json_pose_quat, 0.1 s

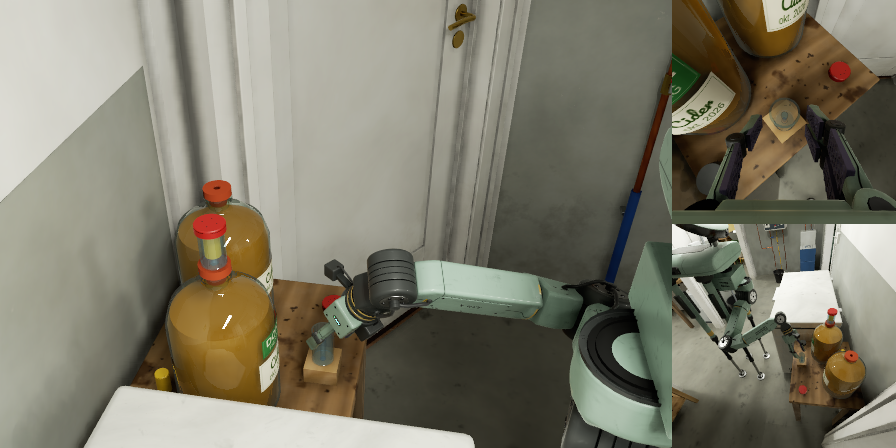R 604 -311 113, 43 -35 -83, -64 -77 0, 56. Base. Camera 457 538 945, 13 -81 -57, -99 -16 0
{"arm": {"position": [0.604, -0.311, 0.113], "rotation": [0.098, 0.899, -0.327, 0.273], "gripper": 0.056}, "base": [0.000, 0.000, 0.000]}

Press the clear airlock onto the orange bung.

{"arm": {"position": [0.612, -0.318, 0.089], "rotation": [0.098, 0.899, -0.327, 0.274]}}
